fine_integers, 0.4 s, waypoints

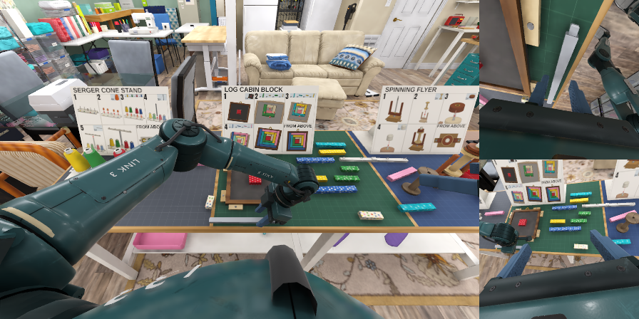R 396 -320 325, 69 32 -65, 43 -90 0, 110. L 400 11 35, -9 44 -89, -98 -22 -1, 38. Base. Head 12 44. Camera 110 17 566, 70 15 -70, 21 -98 0
39620,-31974,32523,-26327,-5954,-12170,11000,39965,1130,3521,-21832,17494,5091,3821,0,0,0,2086,7686

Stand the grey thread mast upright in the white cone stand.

39640,-32021,32497,-26306,-5881,-12224,11000,39971,1154,1932,-21839,17354,5195,21,31,35,3,2116,7686
